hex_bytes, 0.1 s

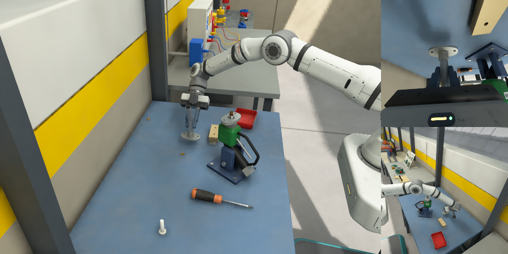R 2 647 1004, -18 71 -68, 97 1 -25, 20. Base. Camera 744, 0 55 84, 100 0 0

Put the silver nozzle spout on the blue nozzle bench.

84480083E800800800FFF800800800
